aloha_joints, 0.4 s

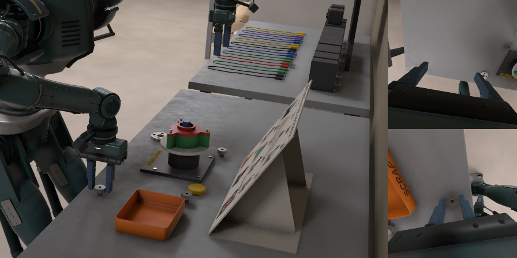R joints 83 71 -110 129 -109 71 -29, 313 -276 846, -1 0 -100, -100 -1 1, 33. L joints 113 66 -102 101 -79 97 -145, 440 352 1062, 0 0 -100, 0 -100 0, 110. Torso joints 404. Base. Camera 841 -1533 1540, -22 90 -37, 96 27 8
[1.969, 1.153, -1.785, 1.763, -1.386, 1.688, -2.536, 1.00, 1.444, 1.239, -1.920, 2.260, -1.907, 1.246, -0.502, 0.30, 0.404, 0.000, 0.000, 0.000]

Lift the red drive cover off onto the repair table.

[1.969, 1.154, -1.785, 1.764, -1.386, 1.688, -2.536, 1.00, 1.473, 1.257, -1.896, 2.284, -1.868, 1.284, -0.510, 0.32, 0.404, 0.000, 0.000, 0.000]
